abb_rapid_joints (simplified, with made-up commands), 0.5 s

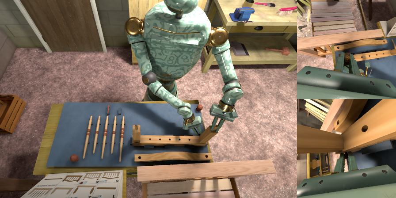R joints 47 -18 -64 50 31 -39 78, 511 247 64, 48 63 -61, 12 -74 -66, 13. L joints 45 32 -18 113 84 -126 64, 550 257 281, 58 -12 -81, -21 -98 0, 15. Torso joints 367. Base. Camera 885 -78 1064, -50 -3 -86, -13 99 4
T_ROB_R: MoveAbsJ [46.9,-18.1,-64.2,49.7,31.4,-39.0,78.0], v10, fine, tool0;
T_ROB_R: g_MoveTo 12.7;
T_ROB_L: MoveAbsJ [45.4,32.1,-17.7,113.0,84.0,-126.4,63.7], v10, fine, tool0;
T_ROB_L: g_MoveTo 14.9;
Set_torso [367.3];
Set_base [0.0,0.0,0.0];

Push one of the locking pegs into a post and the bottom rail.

T_ROB_R: MoveAbsJ [47.7,-19.2,-64.0,47.2,31.3,-37.6,77.0], v20, fine, tool0;
T_ROB_R: g_MoveTo 0.0;
T_ROB_L: MoveAbsJ [46.4,32.4,-18.4,112.5,86.0,-127.5,64.8], v10, fine, tool0;
T_ROB_L: g_MoveTo 0.0;
Set_base [0.3,0.1,0.0];
